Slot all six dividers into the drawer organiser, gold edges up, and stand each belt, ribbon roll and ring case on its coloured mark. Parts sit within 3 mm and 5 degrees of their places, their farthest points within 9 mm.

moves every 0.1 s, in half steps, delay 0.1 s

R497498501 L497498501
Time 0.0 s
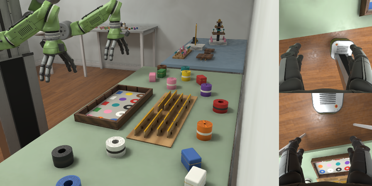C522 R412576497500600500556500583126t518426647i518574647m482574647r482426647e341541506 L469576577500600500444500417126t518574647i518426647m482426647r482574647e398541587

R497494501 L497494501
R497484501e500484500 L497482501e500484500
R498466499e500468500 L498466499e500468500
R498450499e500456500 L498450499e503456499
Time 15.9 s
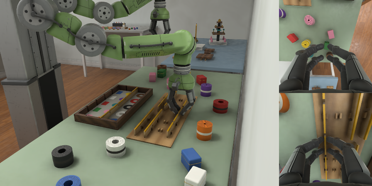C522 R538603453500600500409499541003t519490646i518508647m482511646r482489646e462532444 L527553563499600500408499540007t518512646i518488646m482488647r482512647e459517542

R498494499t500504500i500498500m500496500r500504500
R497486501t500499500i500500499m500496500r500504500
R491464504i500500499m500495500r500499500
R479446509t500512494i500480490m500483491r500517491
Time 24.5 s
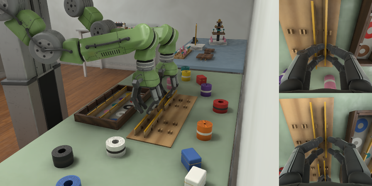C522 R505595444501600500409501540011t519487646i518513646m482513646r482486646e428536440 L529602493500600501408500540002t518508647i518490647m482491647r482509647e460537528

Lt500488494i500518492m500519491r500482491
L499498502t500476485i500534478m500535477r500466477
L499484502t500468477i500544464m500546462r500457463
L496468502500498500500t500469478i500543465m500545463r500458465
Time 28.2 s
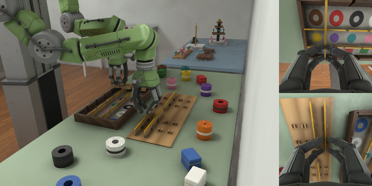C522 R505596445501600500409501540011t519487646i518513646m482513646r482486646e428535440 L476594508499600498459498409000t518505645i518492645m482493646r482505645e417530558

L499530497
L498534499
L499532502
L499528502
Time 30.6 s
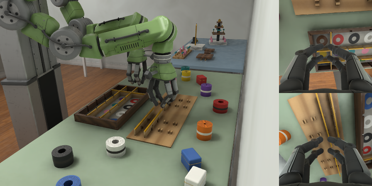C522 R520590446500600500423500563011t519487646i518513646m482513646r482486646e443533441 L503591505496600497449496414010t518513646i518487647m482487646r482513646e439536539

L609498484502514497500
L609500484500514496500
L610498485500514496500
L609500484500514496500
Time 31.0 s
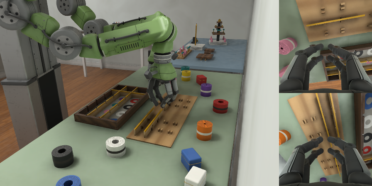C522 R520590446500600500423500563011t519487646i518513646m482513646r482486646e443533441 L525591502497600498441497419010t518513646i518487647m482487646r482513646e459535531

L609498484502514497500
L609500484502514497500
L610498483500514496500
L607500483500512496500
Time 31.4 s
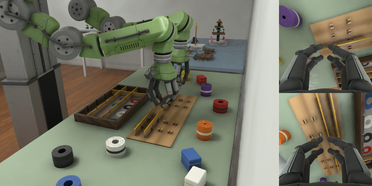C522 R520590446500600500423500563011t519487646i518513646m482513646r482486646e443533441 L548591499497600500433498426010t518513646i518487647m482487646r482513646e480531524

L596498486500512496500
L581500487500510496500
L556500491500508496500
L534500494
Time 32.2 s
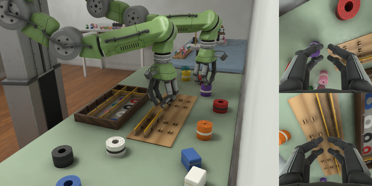C522 R520590446500600500423500563011t519487646i518513646m482513646r482486646e443533441 L570590496499600501426500432010t518513646i518487647m482487646r482513646e498523519

Le497524501
hold
hold
B499499501
B495493508
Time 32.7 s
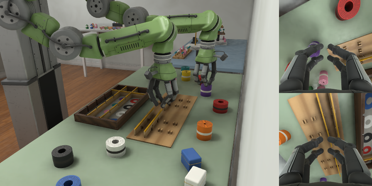C522 R520590446500600500423499563011t519487646i518513646m482513646r482486646e443533441 L571591495499600501427500432010t518513646i518487647m482487646r482513646e497523519

B487481522
B479467538
B472456550
B469450556
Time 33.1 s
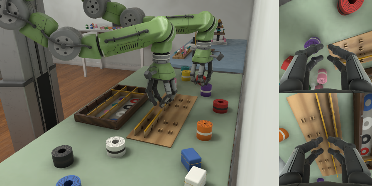C522 R517591447499600500418499557011t519487646i518513646m482513646r482486646e438533434 L564591500499600500432499427010t518513646i518487647m482487646r482513646e485523517

B468450557
B471455552
B477464542
B485476528
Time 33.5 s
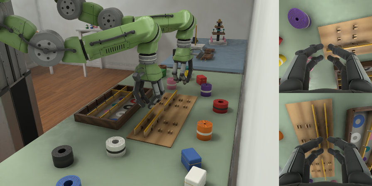C522 R505590443500600501410500544011t519487646i518513646m482513646r482486646e433533421 L544590503499600501444501417010t518513646i518487647m482487646r482513646e467523510

B494490512
hold
hold
hold
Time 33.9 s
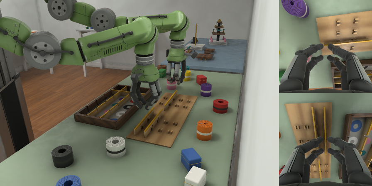C522 R505590444500600500409499541011t519487646i518513646m482513646r482486646e433533419 L541591504499600501447500415010t518513646i518487647m482487646r482513646e465523509

hold
hold
hold
hold
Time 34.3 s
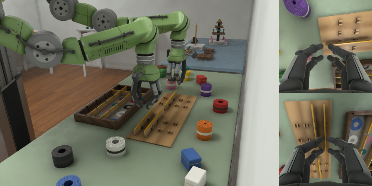C522 R505590444500600500409500541011t519487646i518513646m482513646r482486646e432533419 L541590505499600501447500415010t518513646i518487647m482487646r482513646e464523509

hold
hold
R497498501e500490500 L497500501t500501500i500499500m500499500r500501500e503486499
R495496488 L490498490500506500500t500507500i500493500m500493500r500507500e496492495
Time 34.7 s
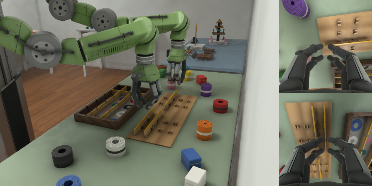C522 R505590444500600500409499541011t519487646i518513646m482513646r482486646e432533419 L541591504499600501447500415010t518513646i518487647m482487646r482513646e465522509

R494496474 L482496476500514500500t500511500i500489500m500489500r500511500
R491498451 L472502461500526500500
R494496431 L468502447500536500500i500494500
R494498411 L462504441500540500500
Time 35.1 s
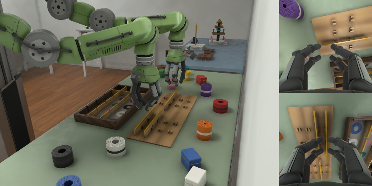C522 R504590437500600501409499541011t519487646i518513646m482513646r482486646e429532417 L538591499499600501436500423030t518523646i518477647m482477646r482523646e461524506

R495500398 L461504440500540500500
R494500390 L462502441498540499500
R493498389 L462504441498542499500
R492498391 L462504441499542502500
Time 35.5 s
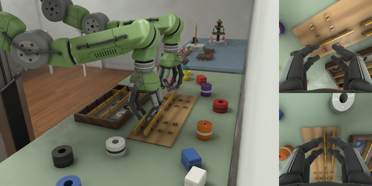C522 R504590416500600501409499541011t519487646i518513646m482513646r482486646e426532414 L531592487500600501417500444032t518524646i518476647m482476646r482524646e454528502

R492500391 L461504440499542502500
R494500390 L462502441498540499500
R493498392 L462504441500540500500
R494496404 L462504441500540500500
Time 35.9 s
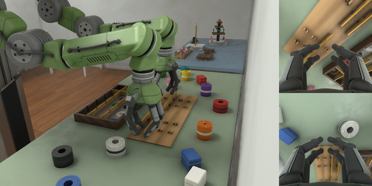C522 R502590394500600501409499541011t519487646i518513646m482513646r482486646e428531411 L523593474500600500404500471032t518524646i518476647m482476646r482524646e449530498

R494498418496500500500 L462504441499542502500
R496498442 L461504443499542502500
R497498466 L461504443498540499500
R496498486 L461504443498540499500
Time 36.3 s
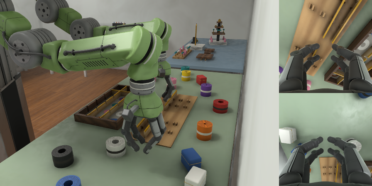C522 R502590378500600500409500541011t519487646i518513646m482513646r482486646e431530408 L516594462500600501400500500032t518524646i518476647m482476646r482524646e445532494

R497498498 L461504443499540502500
L464502442499540502500
L464504447498538499500
L471502458498530499500
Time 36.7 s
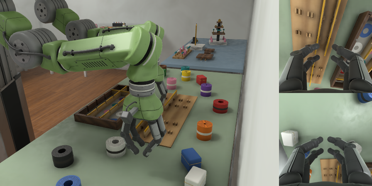C522 R502590377500600500409500541011t519487646i518513646m482513646r482486646e431530408 L509595450500600500404500528032t518524646i518476647m482476646r482524646e442532490

R499498502 L479502472500522500500
L489500487
L495500497
hold
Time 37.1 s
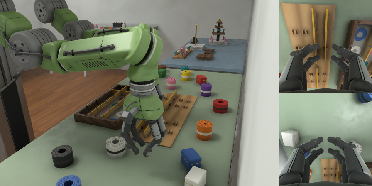C522 R502590377500600500409500541011t519487646i518513646m482513646r482486646e431530408 L505595444500600500409500541032t518524646i518476647m482476646r482524646e442533488

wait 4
R498496503
hold
hold
hold
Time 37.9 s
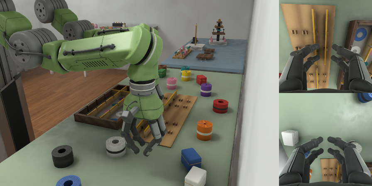C522 R502590378500600500409500541011t519487646i518513646m482513646r482486646e431530408 L505595444500600500409500540032t518524646i518476647m482476646r482524646e442533488

L496508502t500496500i500505500m500505500r500496500
L496518502500502500500
L499528502t500496500i500505500r500496500
L499530502t500496500i500505500m500505500r500496500
L499524502t500496500i500505500m500505500r500496500
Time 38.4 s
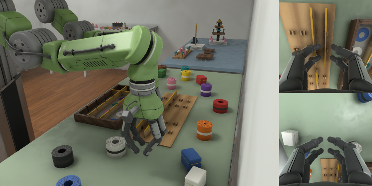C522 R502590377500600500409500541011t519487646i518513646m482513646r482486646e431530408 L505600444500600500409499541023t518520646i518481647m482480646r482520646e442534488

L497516501t500496500i500505500m500505500r500496500
R497498501 Lt500496500i500505500m500505500r500496500
Lt500496500i500505500m500505500r500496500
Lt500496500i500505500m500505500r500496500
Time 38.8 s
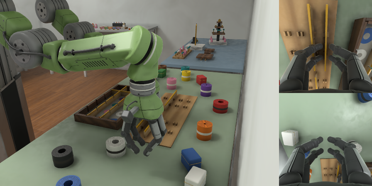C522 R502590377500600500409500541011t519487646i518513646m482513646r482486646e431530408 L505603444500600500409499541013t518515646i518486647m482486647r482516646e442534488

Lt500496500i500505500m500505500r500496500
Lt500496500i500506500m500505500r500496500
Lt500496500i500506500m500505500r500496500
L498494503t500496500m500505500r500496500
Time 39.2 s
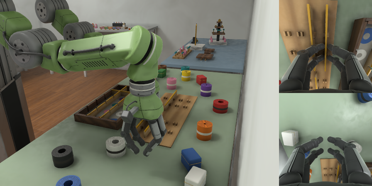C522 R502590377500600500409500541011t519487646i518513646m482513646r482486646e431530408 L505603444500600500409500541002t518510646i518492647m482491647r482511646e442534488

L498486503t500501500i500501499m500501500r500495500
L494464506498506499500t500494497i500511494m500510495r500491496e495502504
Re500494500 L490444510500512500500t500481490i500529482m500528483r500474485e492502507
L482448515500524500500t500469481i500542468m500541468r500460470
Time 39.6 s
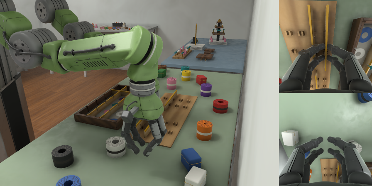C522 R502590377500600500409500541011t519487646i518513646m482513646r482486646e431530408 L505598445500600500410500544000t518510646i518494646m482493647r482509647e440535489

R498498503 L475468523500534500500t500467478i500544464m500544464r500458466
R499500513 L472488528500540500500
R501502526 L472496528500540500500m500542465
R505504547 L472500528502540501500
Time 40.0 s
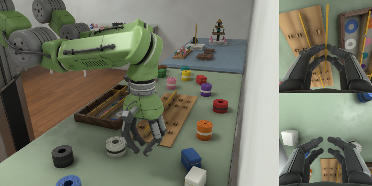C522 R502590379500600500409500541011t519487646i518513646m482513646r482486646e430530409 L500592449501600500423501564000t518508646i518495646m482495646r482508645e435537493

R506508569 L471500527502542501500
R510508589501498498500 L472498525500542500500
R511508604 L472498528500542500500
R514508612 L472498528500540500500
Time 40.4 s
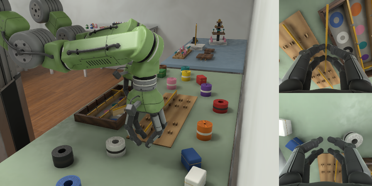C522 R504592393500600499409500540011t519487646i518513646m482513646r482486646e429531412 L495592454500600500445500583000t518508646i518495646m482495646r482508645e430539497

R514508612 L471500527500540500500
R516508611 L472500525502542501500
R516508609 L473500526502542501500
R513508598503500499500 L473500526500540500500
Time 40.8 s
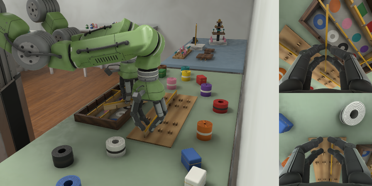C522 R507594416500600499409500540011t519487646i518513646m482513646r482486646e431533415 L489592460500600500471500596000t518508646i518495646m482495646r482508645e424541501

R510508582 L471500527499540502500
R505506559 L471500527500542500500
R504502537 L471498527502542501500
R502500517 L472500525502540501500
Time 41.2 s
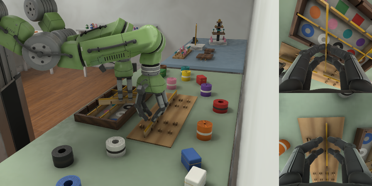C522 R509595431500600500409500540011t519487646i518513646m482513646r482486646e434534417 L484592465500600500500500600000t518508646i518495646m482495646r482508645e418543505

R499500506 L472500525500540500500
L472500525500540500500
L474500524500540500500
L479502520500530500500
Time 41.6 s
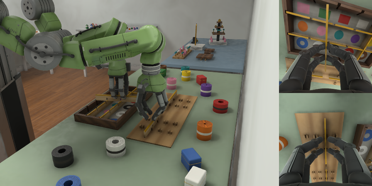C522 R510595433500600500409500540011t519487646i518513646m482513646r482486646e434534417 L478592470500600500529500596000t518508646i518495646m482495646r482508645e412544509

L485506514500520500500
L492506507502510501500
hold
hold
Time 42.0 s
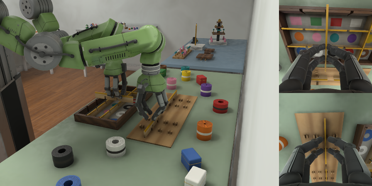C522 R509595433500600500409500540011t519487646i518513646m482513646r482486646e434534417 L476593473500600500541500591000t518508646i518495646m482495646r482508645e410544510

L498498499
hold
hold
L496506500
L497514498
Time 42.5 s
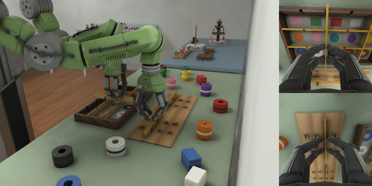C522 R510595432500600500409500540011t519487646i518513646m482513646r482486646e434534417 L476593472500600500541500591000t518508646i518495646m482495646r482508645e410544510

L497524498
L498530499
L498534499
L497532501
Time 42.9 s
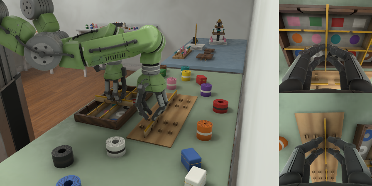C522 R510595433500600500409500540011t519487646i518513646m482513646r482486646e434534417 L476598472500600500541500591000t518508646i518495646m482495646r482508645e410546510

L497528501
L497520501
L497512501
hold
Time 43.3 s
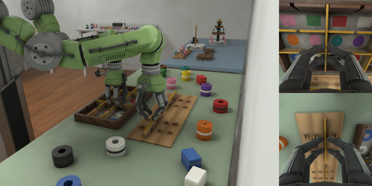C522 R509595433500600500409500540011t519487646i518513646m482513646r482486646e434534417 L476603472499600501541500591000t518508645i518495646m482495646r482508645e410547510

hold
L497502501t500483491i500525486m500525486r500476487
L497500501t500501500i500501500m500501500r500499500
Li500499500m500499500r500501500
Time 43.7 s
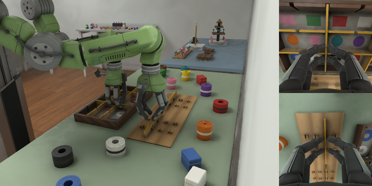C522 R509595433500600500409500540011t519487646i518513646m482513646r482486646e434534417 L476603472500600500541500591000t518508646i518494646m482494646r482508646e410547510

L497500501t500501500i500499500m500499500r500501500
Lt500501499i500499499m500499499r500501499
L497496501t500502499i500498499m500498499r500502499
L500476500t500509500i500488500m500489500r500509500
L503458502500498500500t500515501i500482500m500482500r500515501
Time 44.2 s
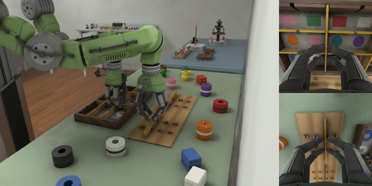C522 R510595432500600500409500540011t519487646i518513646m482513646r482486646e434534417 L476601472499600500541500591007t518513645i518490646m482490646r482512645e410546510

L516460509500488500500t500511501i500486500m500486500r500512501e516496493
Re500492500 L529476517500478500500m500492501r500507501e522498490
L544488523500468500500i500498500e530498488
L554494527500462500500e538494487
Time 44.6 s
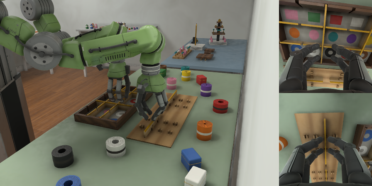C522 R509595433500600500409500540011t519487646i518513646m482513646r482486646e434533417 L481595475499600500528500596031t518524646i518476646m482476647r482524646e414545509

L557500529500460500500
L557498529501460498500
L556498530501460498500
L555498529501460498500
